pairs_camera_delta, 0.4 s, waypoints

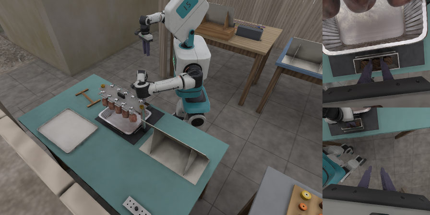R -119 -439 1568, 1 72 70, -61 -55 57, 33. L -159 -34 1536, -7 78 63, -80 -42 43, 29. Base. Camera 1091, -1 -71 -70

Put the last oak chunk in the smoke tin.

L: position x=-1 y=+0 z=+0 grip=+14 | base forward=+0 left=+0 turn_left=+0.0
